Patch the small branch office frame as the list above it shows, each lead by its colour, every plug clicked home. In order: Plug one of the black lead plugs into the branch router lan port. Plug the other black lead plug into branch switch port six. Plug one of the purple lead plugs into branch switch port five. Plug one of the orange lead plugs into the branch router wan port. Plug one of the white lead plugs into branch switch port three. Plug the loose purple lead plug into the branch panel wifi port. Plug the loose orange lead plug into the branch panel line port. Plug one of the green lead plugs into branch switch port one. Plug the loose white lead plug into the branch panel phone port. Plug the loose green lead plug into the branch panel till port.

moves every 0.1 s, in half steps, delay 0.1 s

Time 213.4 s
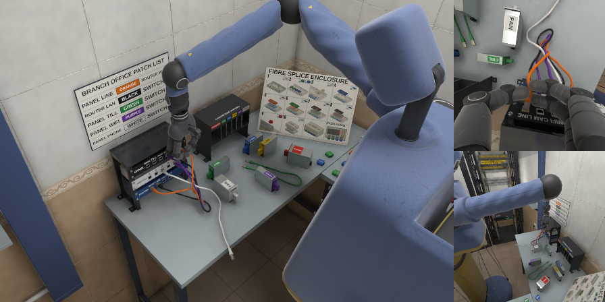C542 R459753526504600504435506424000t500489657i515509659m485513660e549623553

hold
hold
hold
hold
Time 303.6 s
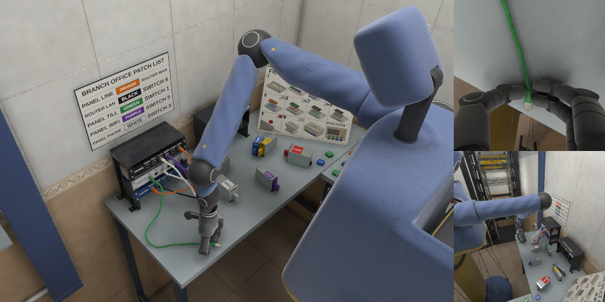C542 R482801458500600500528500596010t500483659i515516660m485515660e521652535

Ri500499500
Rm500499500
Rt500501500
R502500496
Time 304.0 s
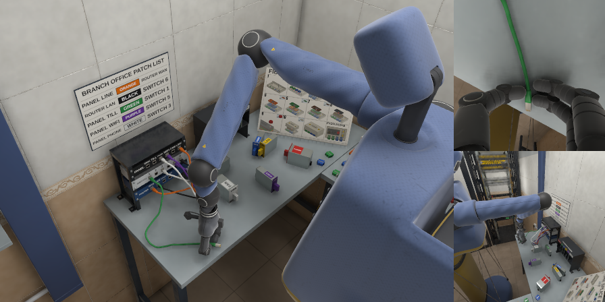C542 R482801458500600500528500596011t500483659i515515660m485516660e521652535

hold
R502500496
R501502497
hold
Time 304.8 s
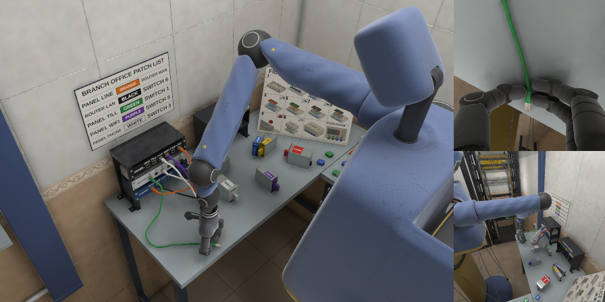C542 R482802458500600500528500596008t500484659i515513660m485515660e521652535

Ri500495500
R501500497t500502499i500499499m500498499
Rt500508496i500495497m500493497
Rt500514492i500491494m500489494
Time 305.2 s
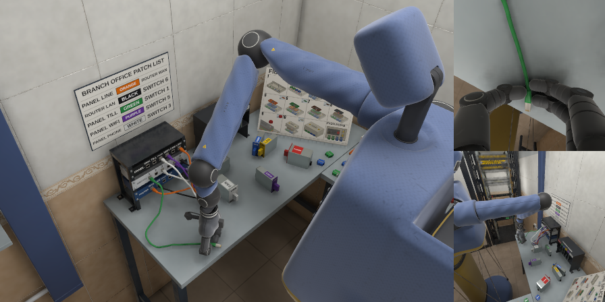C542 R482802458500600500528500596005t500484658i515509660m485514660e521652535

Rt500514492i500490494m500488494
R500500496t500512493i500491495m500489495
Rt500508496i500494497m500492497
Rt500505498i500496499m500494498
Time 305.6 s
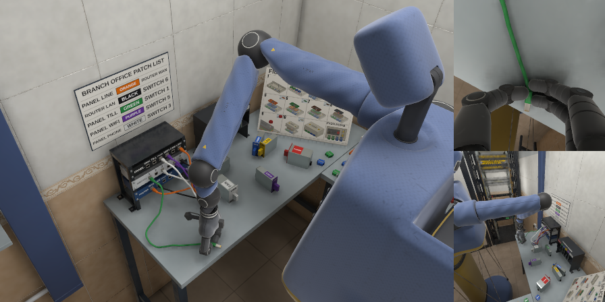C542 R482802458500600500528500596001t500487657i515508659m485513659e521652535

R499502498t500507497i500494498m500492497
Rt500509495i500493496m500491496
R499500498t500511494i500492496m500489496
Rt500512493i500491495m500488495
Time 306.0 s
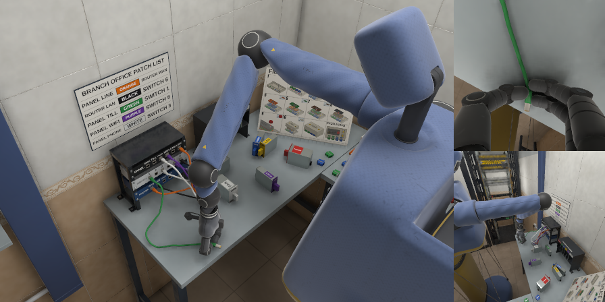C542 R482802458500600500528500596001t500487658i515508659m485513659e521652535

Rt500513492i500489494m500487494
hold
hold
R501482497
R500462496500504500500
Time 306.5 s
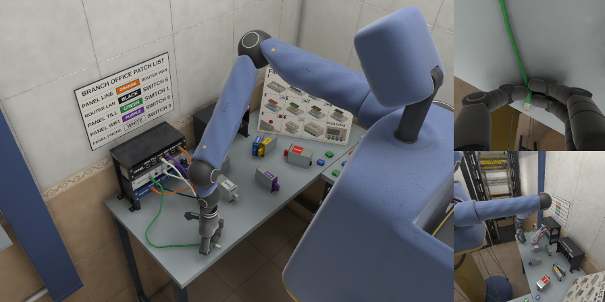C542 R482802458500600500528500596000t500487658i515507659m485513660e521652535

R496442493500518500500t500512493i500491495m500488494
R491432489499532498500t500509496i500493497m500491496
R489432488499544498500t500507497i500495498m500493497
R489438485499552498500t500508496i500494497m500491496
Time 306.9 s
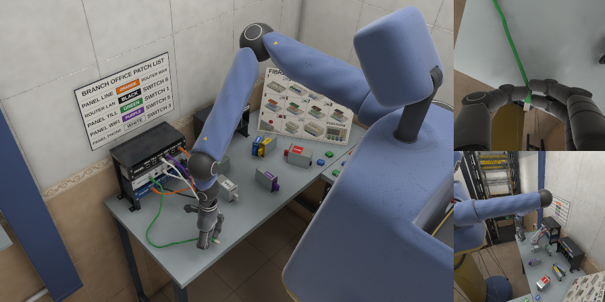C542 R481791457500600500539500592000t500487658i515507660m485513660e522646536

R488444486500556500500t500510494i500492495m500490495e504478500
R486450487502558499500t500512493i500491494m500488494
R486456492501558497500t500513492i500490494m500487493
R484458496499556498500t500514491i500489493m500486492
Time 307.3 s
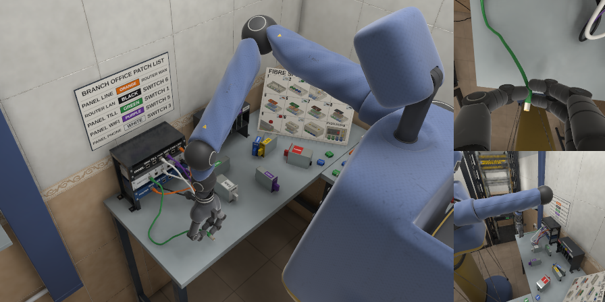C542 R479780455500600500572500570000t500487658i515507660m485513661e523640537

R483460503500556500500
R482462505502556499500
R480464509502558499500e507490505
R479468512502558499500e508490507
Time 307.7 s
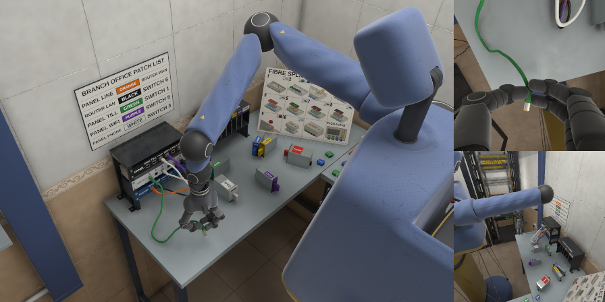C542 R476771456500600500594500535000t500488658i515507660m485513661e525639538

R478468515500556500500e517494513
R479470516500556500500e518496515
R480472521500556500500
R476472523502556499500
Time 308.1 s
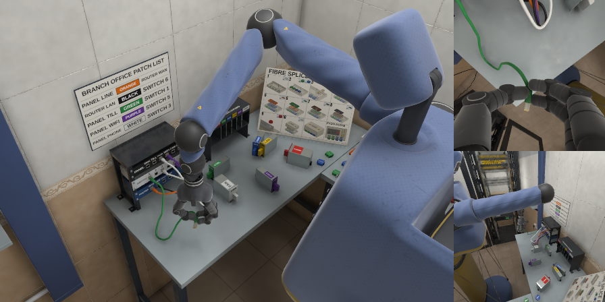C542 R471765459500600499600500494000t500488658i515507660m485513661e528637540

R479476524502556499500
R478474522502556499500e509494508
R477472525500558500500e510464501
R477472525500556500500e507458496
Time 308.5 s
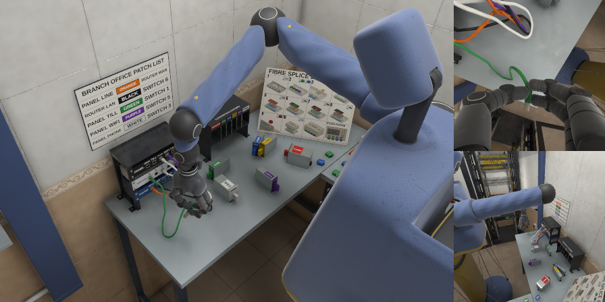C542 R467760465500600500589500454000t500488658i515507660m485513661e530636542

R477472525502556499500e508478502
R475474526502556499500e508496507
R476478527502556499500e509502508
R477480529502556499500e508482502
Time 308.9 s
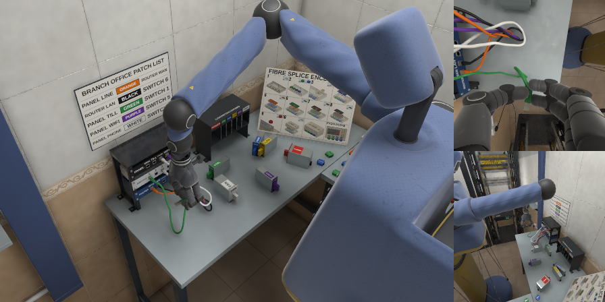C542 R462754471500600500563500422000t500488658i515507660m485513661e532630542

R476482530502556499500e503464494
R474482531502556499500e502478496
R472486532503556498500e501500502
R472492536503556498500e498492497
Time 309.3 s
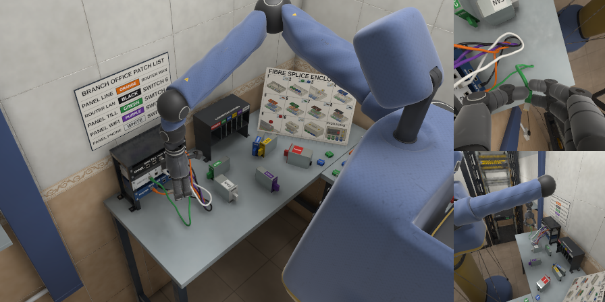C542 R457751478501600500526500403000t500488658i515507660m485513661e533625542

R471496542503556498500e493480488
R470498545502556496500e492492491
R472502544502556496500e492516498
R470506547504556495500e491526501
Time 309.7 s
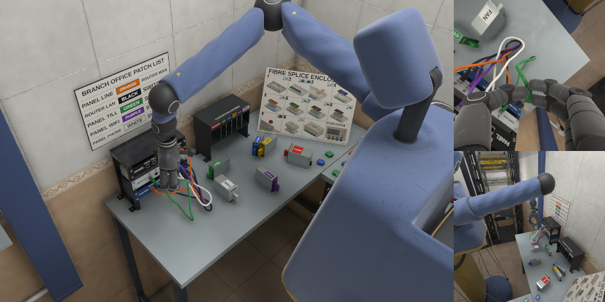C542 R451750487503600501485501401000t500488658i515507660m485513661e532623540

R471508546503552494500e488518495
R474508543501548495500e485496486
R477506536502540496500e485496486
R479504528502534496500e489508493
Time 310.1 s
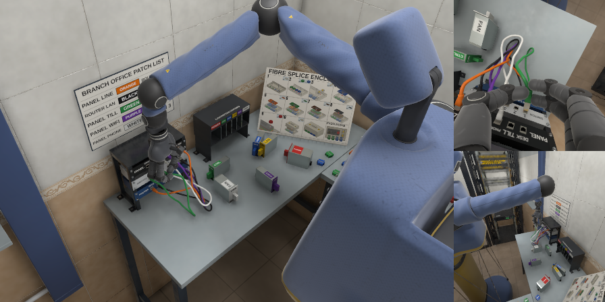C542 R445752497507600500449504414000t500488658i515507660m485513661e530625539

R484504521501526497500t500513492i500490494m500487493e492518498
R489502518502520499500t500509495i500493496m500490495
Rt500506497i500495498m500493497
hold
